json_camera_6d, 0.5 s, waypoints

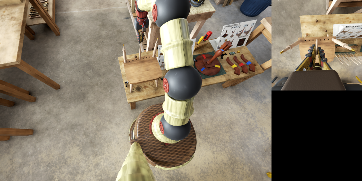R 39 -410 943, 0 35 93, 97 -22 9, 7. Base. Camera 1236, 0 -36 -93
{"arm": {"position": [0.039, -0.410, 0.943], "rotation": [-0.235, -0.909, 0.344, 0.972, -0.219, 0.087], "gripper": 0.007}, "base": [0.000, 0.000, 0.000]}

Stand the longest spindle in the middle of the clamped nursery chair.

{"arm": {"position": [0.039, -0.409, 0.945], "rotation": [-0.235, -0.909, 0.344, 0.972, -0.219, 0.087], "gripper": 0.016}, "base": [0.000, 0.000, 0.000]}
